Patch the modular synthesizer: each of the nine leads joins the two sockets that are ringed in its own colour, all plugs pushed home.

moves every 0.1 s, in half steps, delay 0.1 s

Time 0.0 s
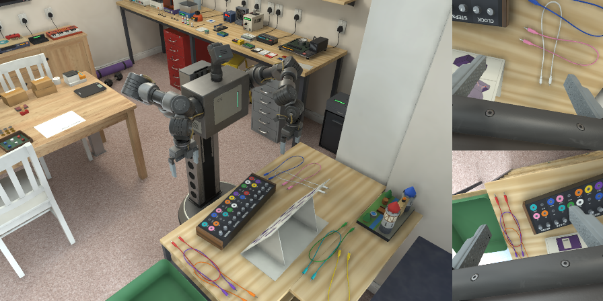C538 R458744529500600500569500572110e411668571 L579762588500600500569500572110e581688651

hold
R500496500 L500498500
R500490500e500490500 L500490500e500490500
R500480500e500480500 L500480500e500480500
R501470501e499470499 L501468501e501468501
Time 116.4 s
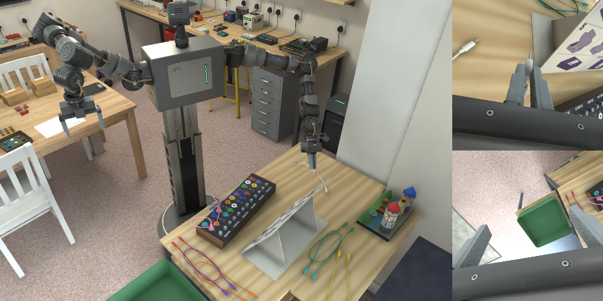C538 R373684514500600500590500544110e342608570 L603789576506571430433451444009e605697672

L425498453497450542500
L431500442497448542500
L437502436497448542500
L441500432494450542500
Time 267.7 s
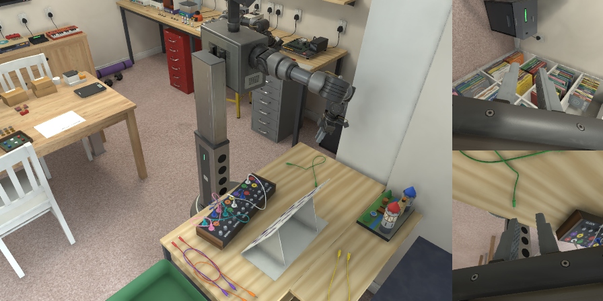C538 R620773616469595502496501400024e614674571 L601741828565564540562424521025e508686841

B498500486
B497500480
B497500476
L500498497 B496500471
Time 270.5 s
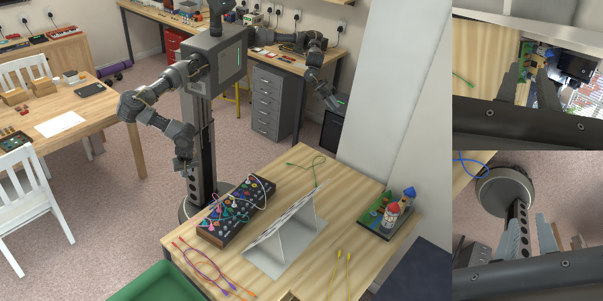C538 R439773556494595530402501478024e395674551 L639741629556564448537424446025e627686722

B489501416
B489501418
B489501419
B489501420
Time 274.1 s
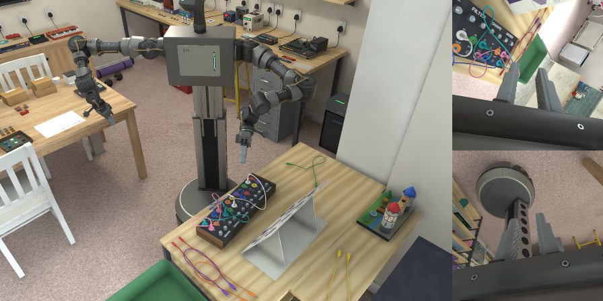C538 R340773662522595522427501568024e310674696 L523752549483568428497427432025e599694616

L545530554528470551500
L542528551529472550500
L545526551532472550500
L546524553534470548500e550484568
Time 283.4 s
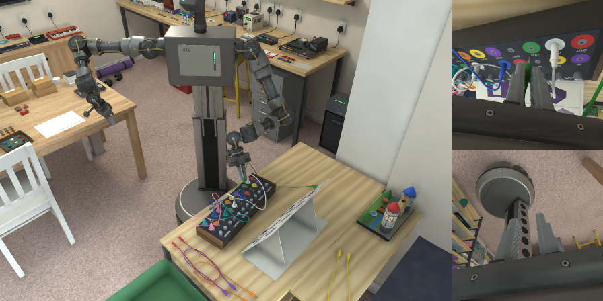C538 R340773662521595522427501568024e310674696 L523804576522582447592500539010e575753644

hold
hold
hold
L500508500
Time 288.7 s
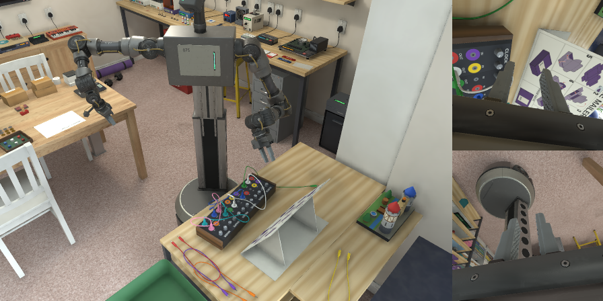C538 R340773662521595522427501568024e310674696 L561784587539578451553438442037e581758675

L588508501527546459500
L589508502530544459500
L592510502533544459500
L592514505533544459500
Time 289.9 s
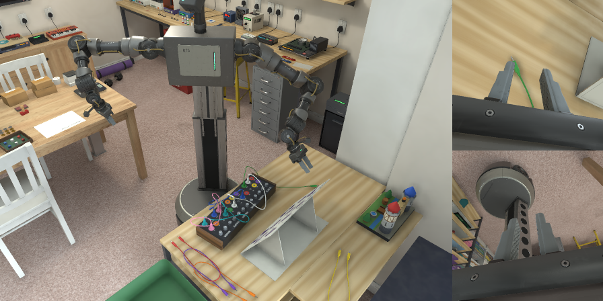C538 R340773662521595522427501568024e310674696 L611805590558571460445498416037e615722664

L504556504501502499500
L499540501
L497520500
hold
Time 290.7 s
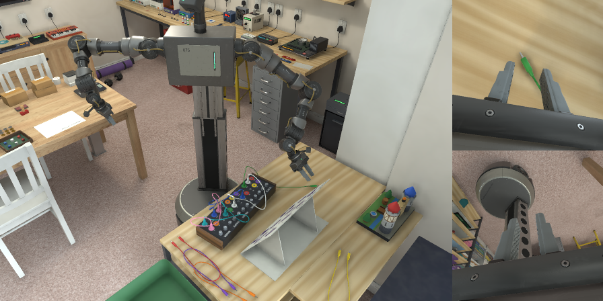C538 R340773662521595522427501568024e310675696 L613817590559571460444500417037e612726661

L517526483500502500500
L519530482
L513530485
L509526489
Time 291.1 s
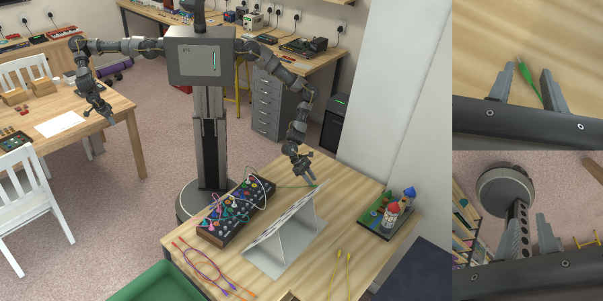C538 R340773662521595522427501568024e310674696 L617823587558571460443500418037e609729659

L504524496
L501520501500500500463
L500512500
L500504500
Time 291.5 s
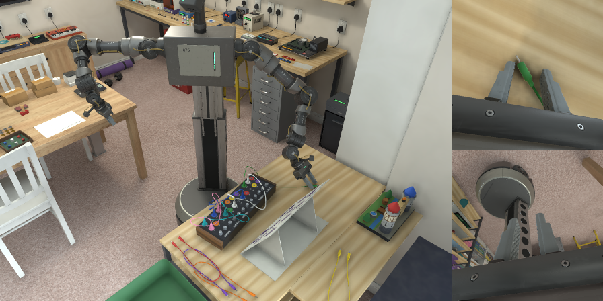C538 R340773662521595522427501568024e310674696 L617827586558570460443500418036e607732658

hold
hold
hold
hold
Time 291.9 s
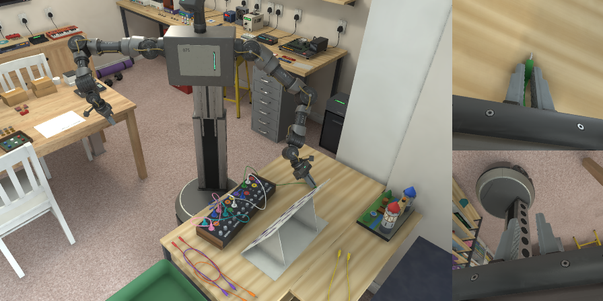C538 R340773662521595522427501568024e310675696 L617827586558570460443500418010e607732658

hold
hold
hold
L492494500
L479486498
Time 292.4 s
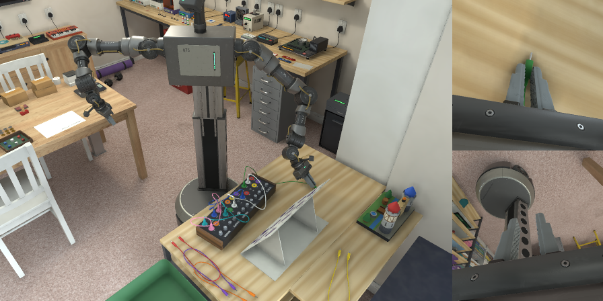C538 R340773662521595522427501568024e310675696 L617826586558570460443500418010e607732658

L466474494
L458464494
L451458495
L448458495
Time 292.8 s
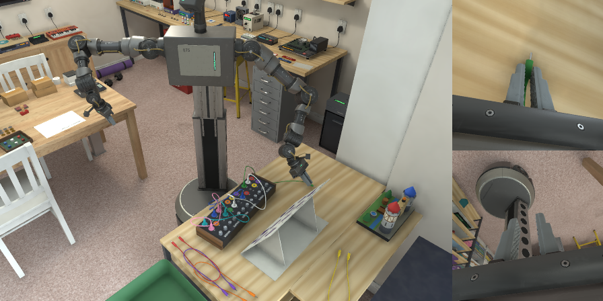C538 R340773662521595522427501568024e310675696 L609821586558571460443500418010e608730658

L449458494
L452454494
L458448494
L465438496
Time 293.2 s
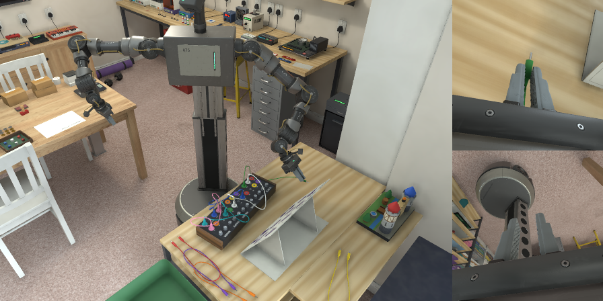C538 R340773662521595522427501568024e310675696 L599811584558571460443500418010e608731658

L477422497
L489408497
L499404499500500500500
L501406501
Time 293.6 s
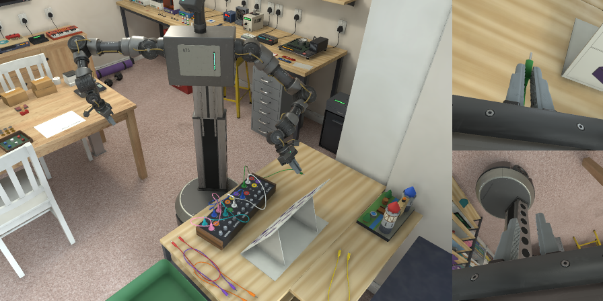C538 R340773662521595522427501568024e310675696 L594794584558571460443500418010e604739669

L503420503
L503436500
L501456499
L501470499
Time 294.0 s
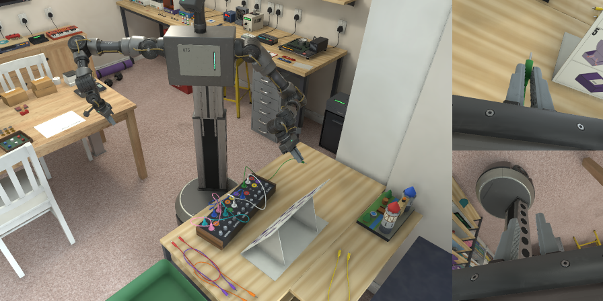C538 R340773662521595522427501568024e310675696 L595778584558571460443500418010e595749675

L501486499
hold
L500500500
hold
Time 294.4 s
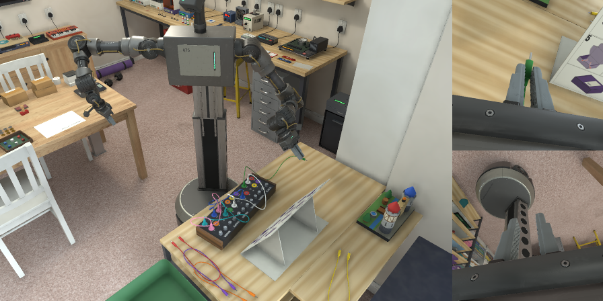C538 R340773662521595522427501568024e310675696 L595776584558571460443500418010e594750675

hold
hold
hold
L492500491494498503500
L485498482487496507500
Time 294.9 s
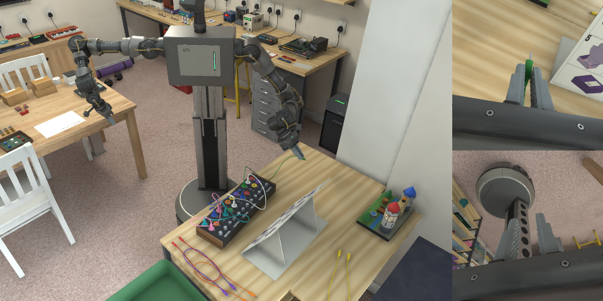C538 R340773662521595522427501568024e310675696 L594776583558571459443498418010e594749674

L475496469479492513500
L465494456472488517500
L455492443463486520500
L447492435456484524500
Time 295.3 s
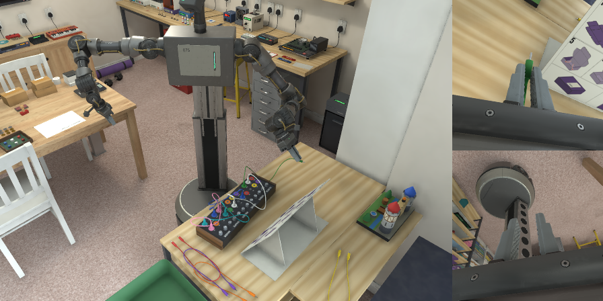C538 R340773662521595522427501568024e310675696 L587775575554567449451476416010e600743666

L447492437457484525500
L451492442460486525500
L451494445462486524500e509426401
L457494447463486522500e494428397
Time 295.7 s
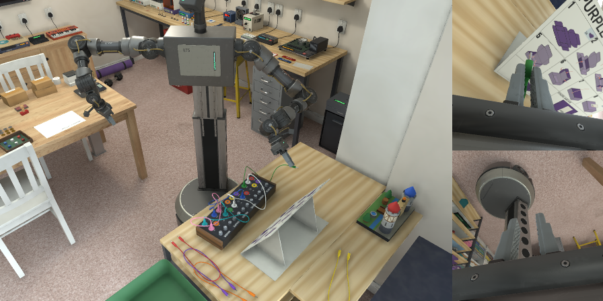C538 R340773662521595522427501568024e310675696 L578773563551559438465448422010e606725645

L454496450466486522500e478438401
L457496450466486522500e467440404
L449500443462482527500
L440500436457476536500
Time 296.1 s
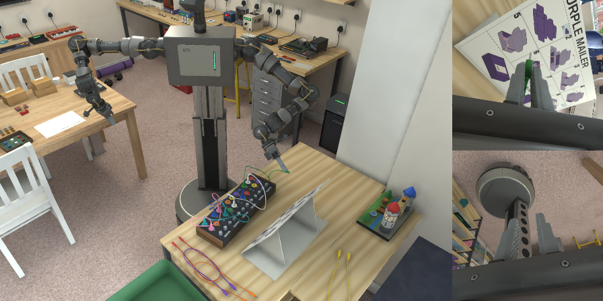C538 R340773662521595522427501568024e310675696 L569772552549549428483425437010e600712624

L434506436462472544500
L434512442467472549500
L434516444471474554500
L431516444470474555500
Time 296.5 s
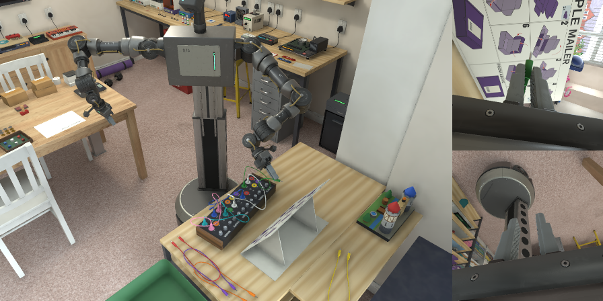C538 R340773662521595522427501568024e310675696 L555773539549545425520411460010e587716614

L431518447471472554500
L431520450471472554500
L428522458470472555500
L430520468471472554500
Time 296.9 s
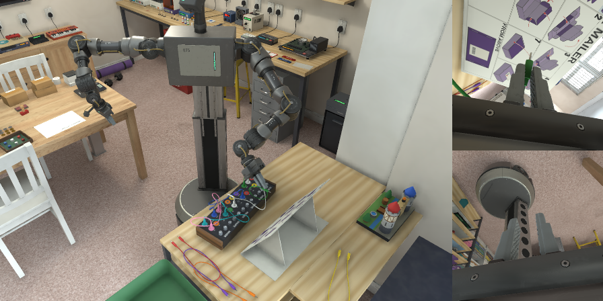C538 R340773662521595522427501568024e310675696 L541777528546548425560421486010e573722609

L431522484476468552500
L436524498483464551500
L435524511486460551500
L436524521488458551500
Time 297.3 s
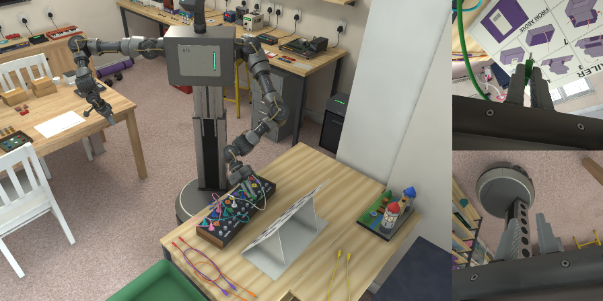C538 R340773662521595522427501568024e310675696 L527782525546553429584449516010e559731610

L433526529490458549500
L436526535490458549500
L440526534491462545500
L447526529491466540500
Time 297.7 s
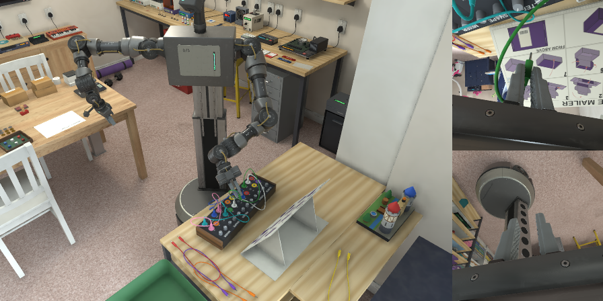C538 R340773662521595522427501568024e310675696 L513787531545565438587483546010e546740613

L459530524491472531500
L470536518494482523500
L484546510497492511500
L493552504
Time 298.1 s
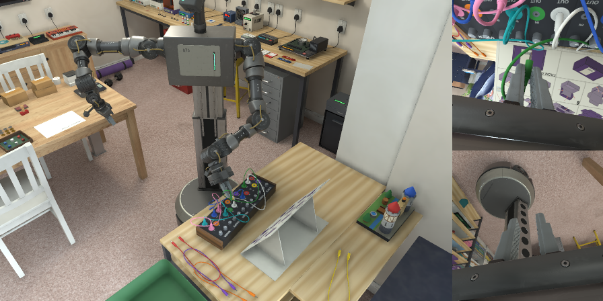C538 R340773662521595522427501568024e310675696 L505794535541571442580503561010e539744617

L497546500500500500500
L500532500
L500516500501500501500
hold
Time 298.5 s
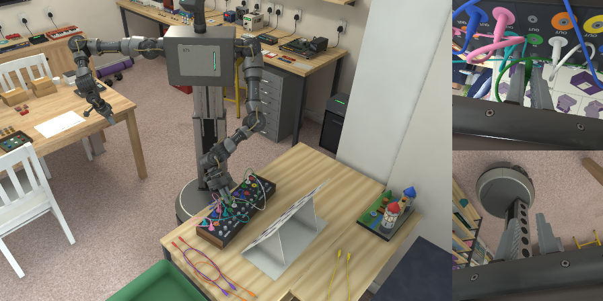C538 R340773662521595522427501568024e310675696 L504803535541571443579503561010e536746618

L501500501
hold
hold
hold
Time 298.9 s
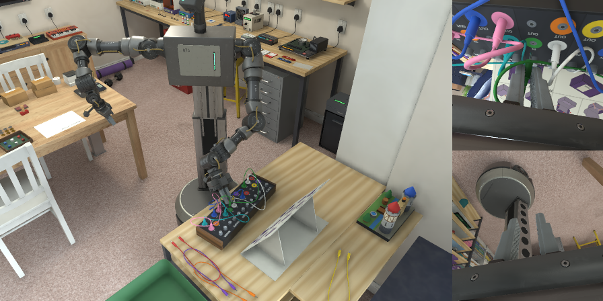C538 R340773662521595522427501568024e310675696 L504803536541571443579503561010e536746618

L500506500
L500514500500500497500
L500516500
L499514499
L500512500
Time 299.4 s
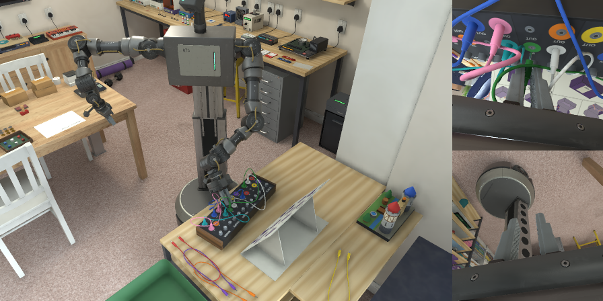C538 R340773662521595522427501568024e310675696 L504806535542571443579502561010e534746619

L500510500
L500508500
L500508500
hold
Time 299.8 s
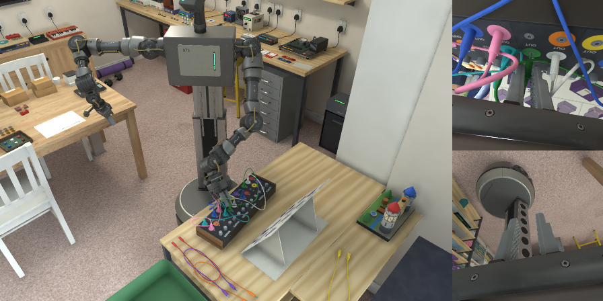C538 R340773662521595522427501568024e310675696 L504808535542571443579502561010e533746619

L500504500
hold
hold
L500510500
L500518500
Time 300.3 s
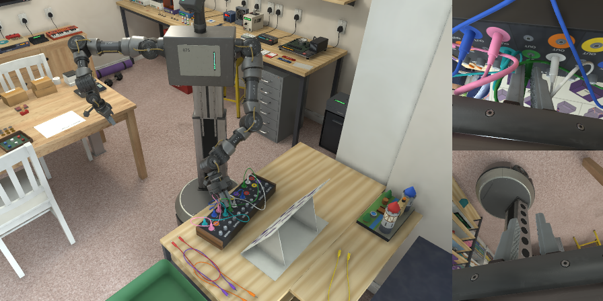C538 R340773662521595522427501568024e310675696 L504808535542570443579502561010e532746619

L500524500
L500524500501500501500
L500526500
L500528500
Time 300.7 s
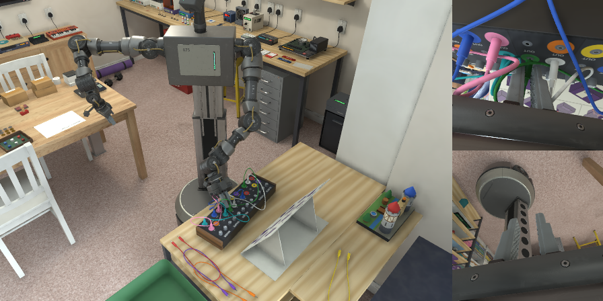C538 R340773663521595522427501568024e310675696 L504810535543569442579503561010e530747619

hold
hold
L500510500
L500502500
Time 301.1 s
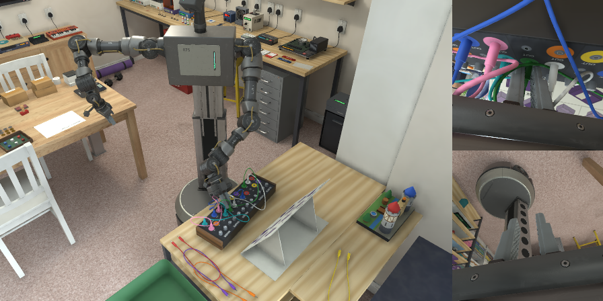C538 R340773663521595522427501568024e310675696 L504811535543569442579503562010e530747620

L500500500
hold
hold
hold
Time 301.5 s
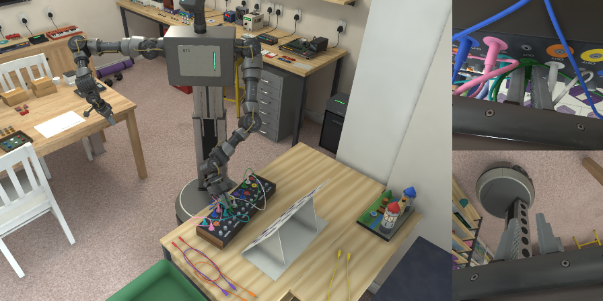C538 R340773662521595522427501568024e310675696 L504811535542571443579502561010e531747620

hold
L500500500500500500515
hold
hold
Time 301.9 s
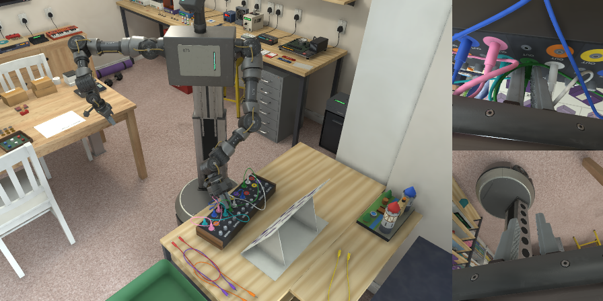C538 R340773662521595522427501568024e310674696 L504811535542571443579502561021e531747620

hold
hold
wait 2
L496492507
L490480515
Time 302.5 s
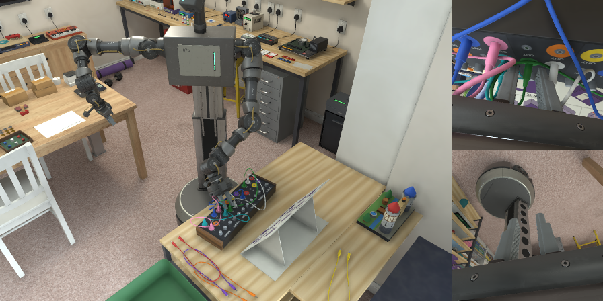C538 R340773662521595522427501568024e310675696 L504811536542571443579502561025e531747620

L480468525
L477460531
L474454537
L474450537
